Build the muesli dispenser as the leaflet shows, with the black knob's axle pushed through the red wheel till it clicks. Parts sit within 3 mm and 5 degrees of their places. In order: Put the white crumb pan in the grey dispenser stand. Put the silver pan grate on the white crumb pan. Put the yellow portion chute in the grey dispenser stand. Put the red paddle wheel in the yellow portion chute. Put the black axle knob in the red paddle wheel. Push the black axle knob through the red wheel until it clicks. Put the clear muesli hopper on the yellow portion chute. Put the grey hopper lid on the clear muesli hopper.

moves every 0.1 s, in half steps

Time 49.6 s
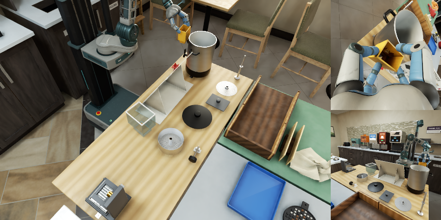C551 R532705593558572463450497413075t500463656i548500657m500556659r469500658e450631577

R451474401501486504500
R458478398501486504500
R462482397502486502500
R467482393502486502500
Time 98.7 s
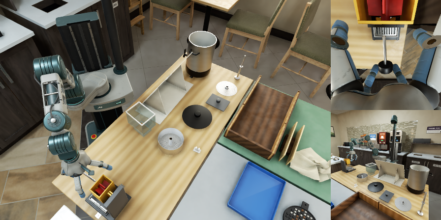C551 R413732343500600500402500482134t500386644i595500651m500538657r459500657e394639408

hold
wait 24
R504500499498502498500
R507500497497504495500
R507500495495504493500
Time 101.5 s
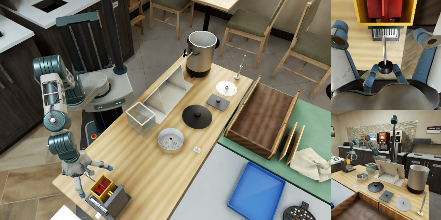C551 R414732343502600498401501483134t500385644i595500651m500538657r459500657e394639408

R505500495495504491500
R507500493495504491500
R509500493495504493500
R511500492
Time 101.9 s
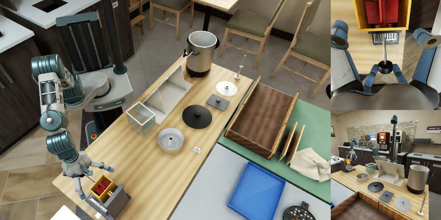C551 R416732341507600494401507486134t500385644i595500651m500538657r459500657e392639408

R512500490
R514500488
R516500490
R513498492
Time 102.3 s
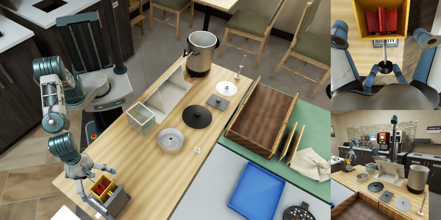C551 R419732339508600494401507486134t500385644i595500651m500538657r459500657e394640407

R511500494
hold
hold
R500498500
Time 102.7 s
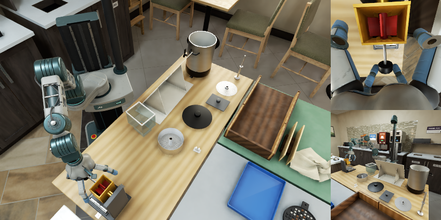C551 R420732338508600494401507486134t500385644i595500651m500538657r459500657e395640406

hold
hold
R516500488
R532500477
R541500470
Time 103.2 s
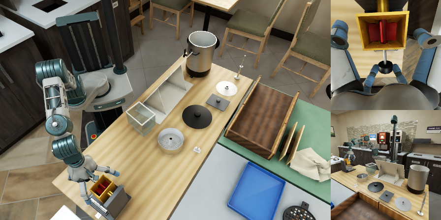C551 R422732337508600494401507486134t500385644i595500651m500538657r459500657e397641403

R541500472
R534498477
R527500482498500500500
R520500487
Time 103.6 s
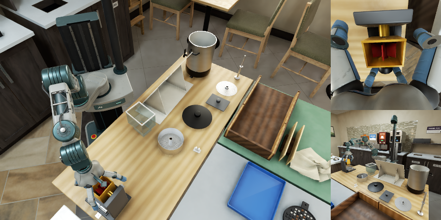C551 R431732331508600494401507486134t500385644i595500651m500538657r459500657e402644399

R514498490
hold
R502500498
hold
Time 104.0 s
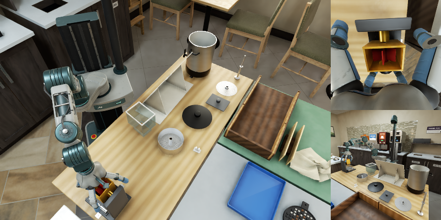C551 R433732329508599494401507486134t500385644i595500651m500539657r459500657e404645398

hold
Rt500505505i497500503m500510500r490500500
Rt500512509i506500499
Rt500513509i507500498m500510500r489500500
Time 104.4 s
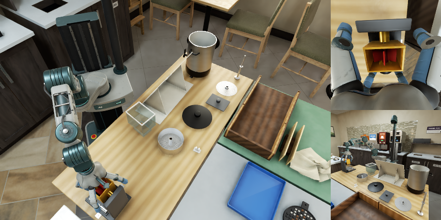C551 R433732329508599493401507486133t500394651i597500652m500546657r452500657e404645398

Ri509500496m500510500r491500500
Rt500504502i508500497m500505500r497500500
Rm500502501
Ri505500498r502500500
Ri505500498
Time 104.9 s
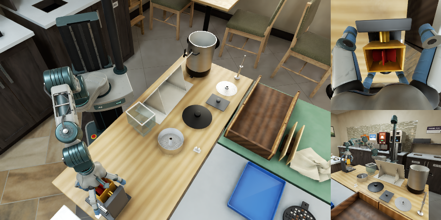C551 R433732329508599493401507486133t500400654i606500648m500552657r447500657e404645398

Ri505500497
Ri505500497
Ri505500498
hold
Ri504500498
R497498504497494495500i505500496
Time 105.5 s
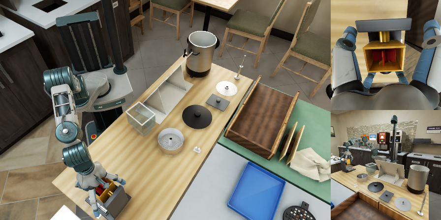C551 R433732329508599493401507486133t500400654i615500644m500552658r448500657e404645398

R493496507491488492500i506500496
R486492510486482488500
R486492510484476485500i503500498
R484492512483474483500
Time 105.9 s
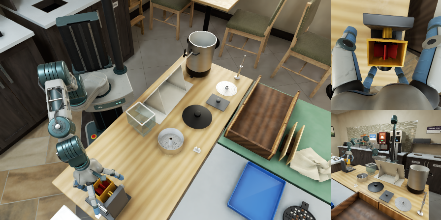C551 R431731331517598486405513472133t500400654i621500640m500552658r448500657e397642403

R486494512483474483500
R486494512484472487500
R488498510485470493500
R491504507486468498500
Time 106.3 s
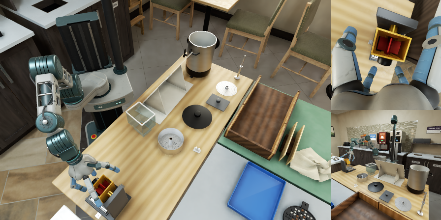C551 R429730333529593479414516451133t500400654i622500640m500552658r448500657e389639408

R493506505488468502500
R495508503487468506500
R495506503487468506500
R495506503489472504500
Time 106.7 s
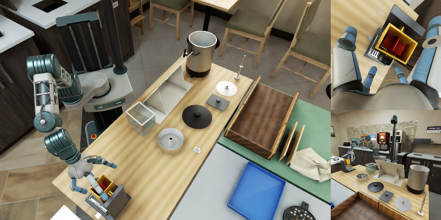C551 R427731334532592477429507430133t500400654i622500640m500552658r448500657e387639409

R495506503491476505500
R498504502493480503500
R498502502493484503500
R498502502496490501500
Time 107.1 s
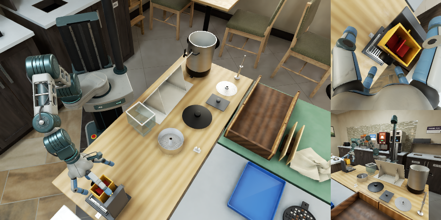C551 R427732334533592477439502421133t500400654i622500640m500552658r448500657e386639410

R500502502498494502500e492506501
Re494506499
R498500500
hold
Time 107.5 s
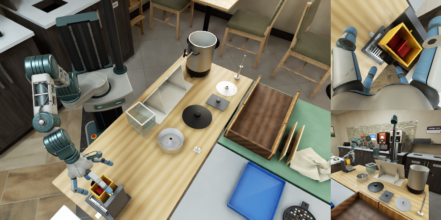C551 R427732334533592477442500418133t500400654i622500640m500552658r448500657e385640410

hold
Rt500507503m500489500r510500500
Rt500511503m500494502r506500502
Rt500527508m500494502r506500502
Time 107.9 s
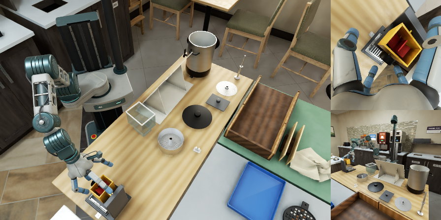C551 R427732334533592477442500418120t500406657i622500640m500545658r454500658e385640410

Rt500527507m500494502r506500502
Rt500527504m500492501r506500502
Rt500528501m500491500r506500502
Rt500527499m500490499r506500502
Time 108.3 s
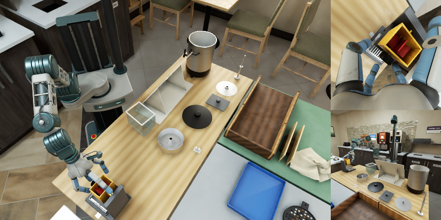C551 R427732334533592477442500418077t500442663i622500640m500538660r460500660e385640410

Rt500527497m500490499r508500501
Rt500522495m500490499r509500499
Rm500490498r511500498
Rt500506497m500492498r511500498
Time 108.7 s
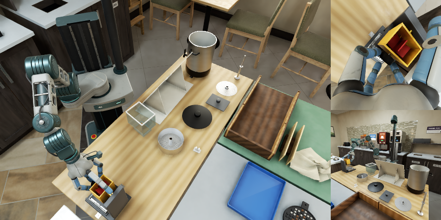C551 R427732334533592477442500418040t500470659i622500640m500529659r468500661e385640410

Rt500506497m500488496r510500498
Rt500508496m500487496r510500498
Rt500511495m500486495r508500498
Rt500513494
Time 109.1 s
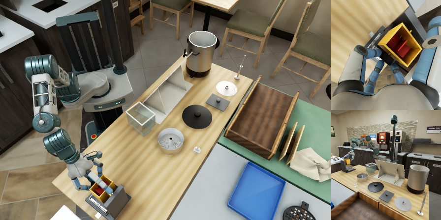C551 R427732334533592477442500418037t500472657i622500640m500528659r482500658e385640410

Rt500514494
Rt500514495m500486495
hold
hold
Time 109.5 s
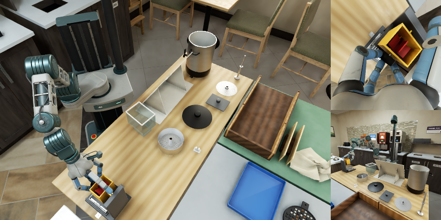C551 R427732334533592477442500418036t500475656i622500640m500530661r483500658e385640410

hold
R505500495
R511500492
R516500488
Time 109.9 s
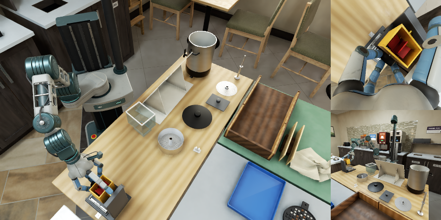C551 R427732334533592477442500418036t500475656i622500640m500531661r483500658e386640409

R523500485
R525500484498500500500
R527500482t500497502
R527500482t500495503r503500499
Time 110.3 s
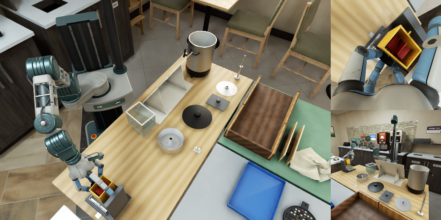C551 R428732333532592478441500419037t500474657i622500640m500530660r481500658e387641408

R525500486t500495502r507500498
Rt500499501m500487495r510500497
Rt500502500m500489496
Rt500504498m500490496r511500496
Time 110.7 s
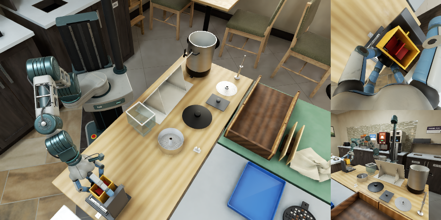C551 R428732333531592478441501419039t500471659i622500640m500529660r479500659e387641408

hold
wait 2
R522502489
hold
R520502491
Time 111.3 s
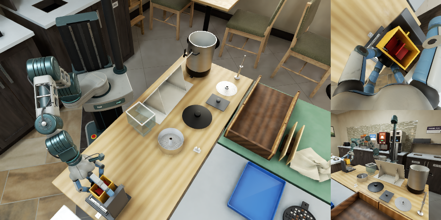C551 R428732333531592478441500419039t500472658i622500640m500529660r479500659e388641407

R511502498
R501502504r507500498
R494502509t500505499m500490497r511500496
R492502511t500506499m500491497r512500495
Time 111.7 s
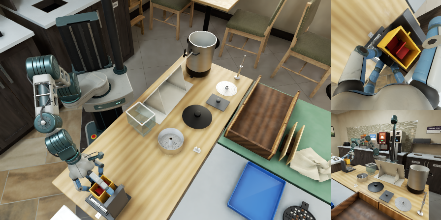C551 R428732334532592477442499418038t500473658i622500640m500530660r482500658e386640409

R490502509t500507498r512500495
Rt500507498m500491497r512500494
R495500503t500507497
R496500501
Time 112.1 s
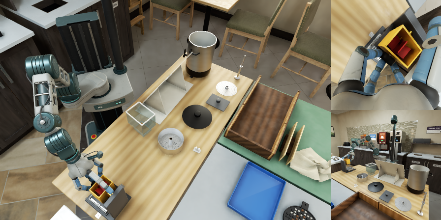C551 R427732334533592477443500418037t500474658i622500640m500530660r486500657e386640410

hold
hold
R496500501
hold
R496500501
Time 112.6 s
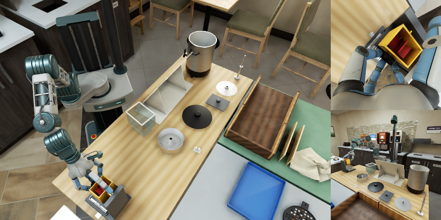C551 R427733334533592477442500418037t500474658i622500640m500530660r487500656e385640410

R498500502
Rt500499500m500493498r497500501
Rt500499500m500498499r499500500
Rm500501500r501500500
Rt500498500m500504500
Rt500496500m500505500r501500500
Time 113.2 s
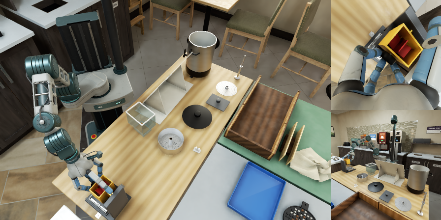C551 R427733335533592477442500418042t500471658i622500640m500533660r487500656e385640410

Rt500485499i501500499m500514498r451500509
Rt500480500i502500499m500517498r423500503
Rt500474500m500524498r421500494
Rt500469500m500531499r439500482
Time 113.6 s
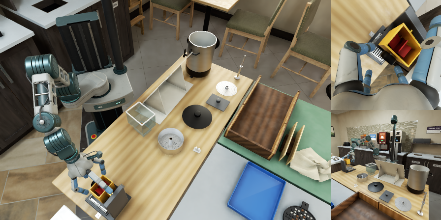C551 R427733335533592477442500418090t500445658i624500638m500554659r412500660e385640410

Rt500460499m500536499r461500480
Rt500470500m500534499r478500486
hold
Rt500494500r494500495
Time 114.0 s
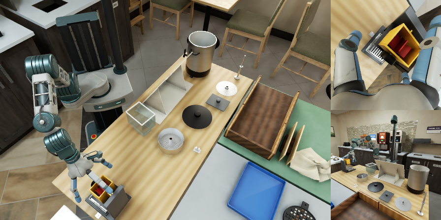C551 R427733335533592477442500418160t500410658i624500638m500590658r383500644e385640410

Rt500497499m500502499r493500494
R491488507t500503499m500496499
R475472516m500496500
R462454534500496500500t500504500m500495500r498500498
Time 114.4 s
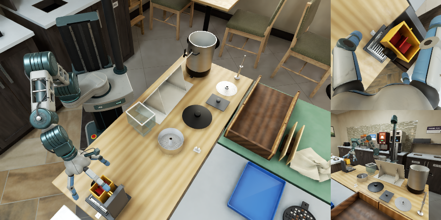C551 R423729337533592477442500418158t500412657i624500638m500589658r377500639e384638413

R459444550498492498500t500506502i499500501m500490503r500500499
R477456563499482494500t500501500i500500499m500499500r499500499
R507478566497472491500t500506501i499500501m500493502r502500502
R528494565498466489500t500498499i501500499m500503499r499500500
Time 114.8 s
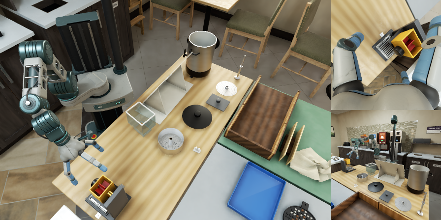C551 R420721348539590479453500412149t500416658i623500639m500584659r376500638e377634424

R536500565498464489500
R534500564498464489500m500504498
R534502564498464488500m500502499
R534500562500464488500
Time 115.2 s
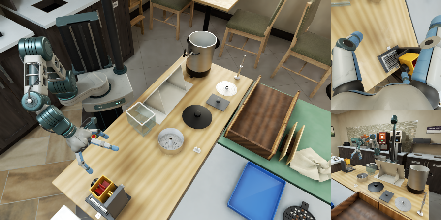C551 R429721364551585490481500402154t500414658i624500638m500586658r376500638e375633429

R534500562500464488500
R536502563500464488500
R536502563502464488500
R534500562502464488500
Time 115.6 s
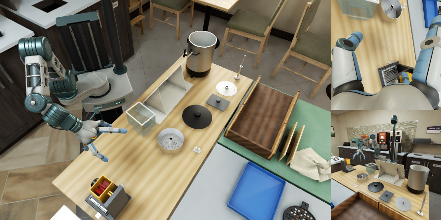C551 R437721378559581505508500400154t500414658i624500638m500586658r376500638e375633429

R534500562502464488500
R534502562504464488500
R535504560506466489500
R537506561506466489500
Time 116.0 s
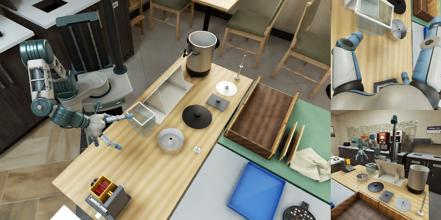C551 R444721392562575522533501406154t500414658i624500638m500586658r376500638e377634426

R536510563506464489500
R536514563506464491500
R537516561508466491500e526520468
R533516558508468491500
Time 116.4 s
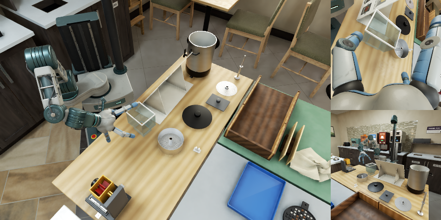C551 R452724406559570542557501418154t500414658i624500638m500586658r376500638e382637420

R528516551506470491500
R525514543505474493500
R521510534505480495500
R514506527503486496500
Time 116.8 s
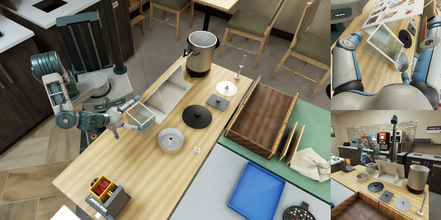C551 R457727415554565554571501429154t500414658i624500638m500586658r376500638e389640414

R510504516502492498500
R507502509502496498500
hold
hold
hold
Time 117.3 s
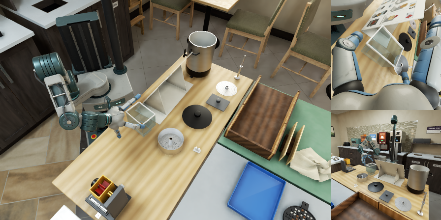C551 R458727417553564556572501431154t500414658i624500638m500586658r376500638e391641413

hold
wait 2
R512516514498500500500
R524534528
R533542536
